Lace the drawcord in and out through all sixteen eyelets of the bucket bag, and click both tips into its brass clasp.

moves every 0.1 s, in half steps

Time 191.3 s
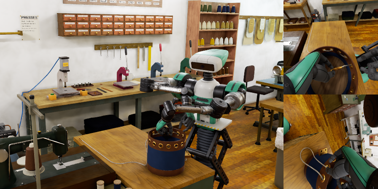C515 R563661672447584488564531430009t514530625i515563626m507544574r490541566l478539560e511614750 L543664652547585524579471446000t515462624i517444625m507455563r490457556l478458551e610626663

R491476488499532482500e499498502 L516488489506452482500
R490478487500534480500e500500500 L519490492506450482500
R490476487500534480500e499500502 L518488493506450482500
R488476489500534480500e499500502 L519486495508450483500
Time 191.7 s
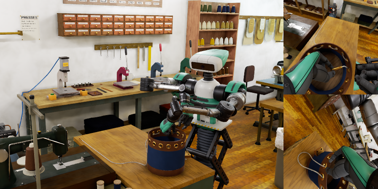C515 R562656670459591500549522416009t514530625i515563626m507544574r490541566l478539560e511613751 L547661651546577545589462475000t515462624i517444625m507455563r490457556l478458551e618629657

R487480490500534480500e499502502 L520490497509450482500
R488480489500532480500e498500503 L521488496507450480500
R487478488499532479500 L521486496507450480500
R487480488500534480500 L522492497509450482500
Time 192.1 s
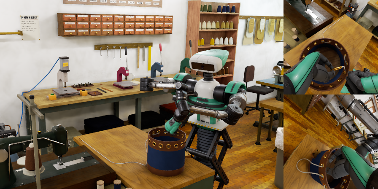C515 R560652668474596508530516406009t514530625i515563626m507544574r490541566l478539560e510614751 L551658651535568564586450506000t515462624i517444625m507455563r490457556l478458551e629632652

R487480488501534478500 L522488497508450483500
R488480486501532478500 L524490498506450482500e556500482
R487482488500532480500 L526490499506450482500
R487482488500532480500 L526490499508450483500
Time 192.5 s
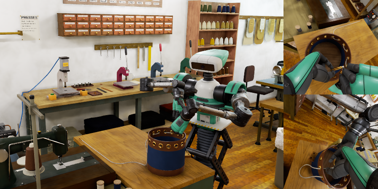C515 R558649665492599513509513401009t514530625i515563626m507544574r490541566l478539560e510614751 L555656651517561577572439533000t515462624i517444625m507455563r490457556l478458551e641633648

R486484485500532480500 L526492502506450485500
R486484482501532478500 L526494505506450485500
R488486483501532478500 L525496507508450483500
R489488482500532480500 L526494509509448484500t503489496
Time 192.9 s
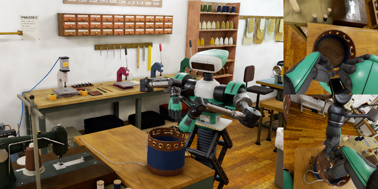C515 R556646662509599513490514402009t514530625i515563626m507544574r490541566l478539560e510615751 L559655652497557582552431550000t515462624i517444625m507455563r490457556l478458551e653634646

R487492480500530480500 L526492509508450486500
R489494482502528481500e502498497 L527494511507454488500
R492502487501522486500 L521494509507464490500
R498510493500514490500 L512496507505478494500
